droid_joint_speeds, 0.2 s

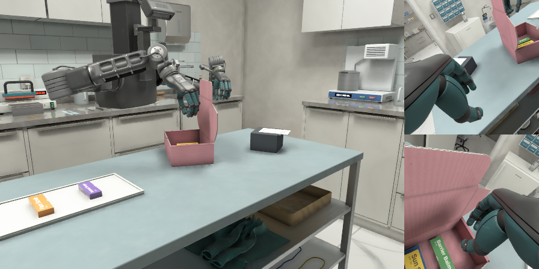R joints 85 73 -70 111 70 -76 55, 558 -342 180, 3 15 -99, 97 -23 -1, 28, tips 15 25 124, 21 68 125, 4 68 125, -12 69 122. L joints 52 51 -36 127 73 -74 24, 469 114 178, 4 -24 -97, -76 62 -18, 35, tips 15 -21 124, 21 -71 125, 4 -72 125, -12 -73 122. Torso joints 265. Base. Camera 1095 -1265 356, -45 86 -24, 89 46 -1

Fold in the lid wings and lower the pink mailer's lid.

[0.05, -0.12, 0.15, -0.62, 0.57, 0.19, -1.27, 0.71, 0.000, 0.000, 0.000, 0.000, 0.000, 0.000, 0.000, 0.000, 0.000, 0.000, 0.000, 0.000, -0.02, -0.27, -0.02, -0.11, 0.32, 0.20, -0.56, 0.69, 0.000, 0.000, 0.000, 0.000, 0.000, 0.000, 0.000, 0.000, 0.000, 0.000, 0.000, 0.000, 0.000, 0.000, 0.000, 0.00]
